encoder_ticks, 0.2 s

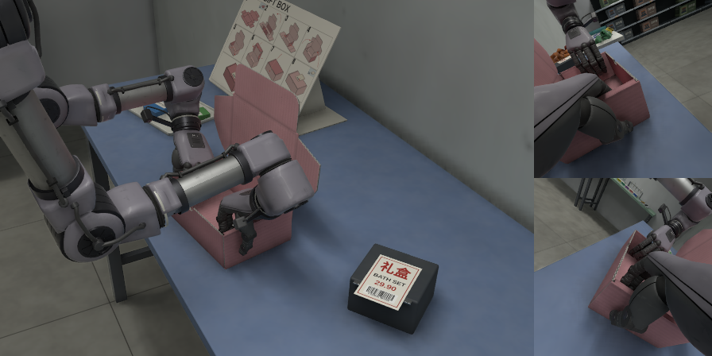R joints 9 -8 88 37 -99 -87, 413 -90 41, -3 12 -99, -8 99 12, 31, tips 15 23 124, 22 67 124, 5 70 125, -12 66 121, -32 67 109. L joints 16 -1 73 46 -104 -81, 402 128 22, -29 -14 -95, 2 99 -16, 3, tips 17 -40 124, 21 -58 126, 5 -57 124, -12 -56 121, -30 -55 109. Torso joints 542. Base. Camera -36 -938 802, 44 72 -54, 85 -52 0
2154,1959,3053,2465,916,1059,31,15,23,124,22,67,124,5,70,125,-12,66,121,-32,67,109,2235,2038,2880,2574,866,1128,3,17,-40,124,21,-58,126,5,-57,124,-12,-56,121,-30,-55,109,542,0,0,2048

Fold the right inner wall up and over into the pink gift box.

2166,1952,3017,2434,928,1047,28,16,25,124,22,68,125,5,70,125,-12,66,122,-33,67,109,2250,2037,2840,2575,858,1138,0,19,-68,109,20,-40,118,5,-52,122,-12,-55,120,-31,-54,109,542,0,0,2048
